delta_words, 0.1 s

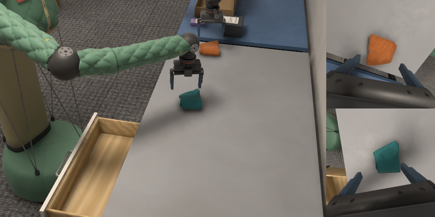R 92 1038 1438, -2 100 1, 100 2 9, 109. L 238 1038 1891, 0 100 -1, -100 0 6, 110. Base. Camera 1919, 0 63 78, 100 1 0

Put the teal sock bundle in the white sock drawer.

R right 19 up 1 away 9 tipright 1 L near 1 B500500500
